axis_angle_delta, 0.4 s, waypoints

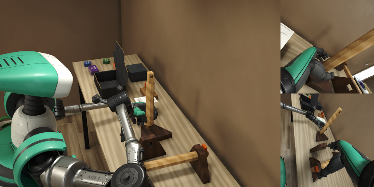R 382 -45 263, 0 1 -100, 74 67 1, 96, tips 15 -12 123, 21 106 124, 4 106 125, -13 107 122, -28 104 102. L 594 234 102, 1 -100 -1, -100 -1 0, 59, tips 15 -10 124, 21 -83 125, 4 -84 125, -12 -84 121, -27 -83 109. Base. Camera 18 -984 1022, 34 79 -51, 92 -40 0

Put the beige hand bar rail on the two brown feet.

right position: 0.0 0.0 0.0; rotation: 0.03 0.10 -0.99 0.6; thumb: 0.0 0.0 0.0; index: 0.0 0.0 0.0
left position: 0.0 -0.3 -0.1; rotation: 0.39 0.78 -0.49 0.6; gripper: 4.6; thumb: 0.0 -0.6 0.0; index: 0.0 0.8 0.0; middle: 0.0 0.8 0.0; ring: 0.0 0.8 0.0; little: -0.1 0.9 0.0
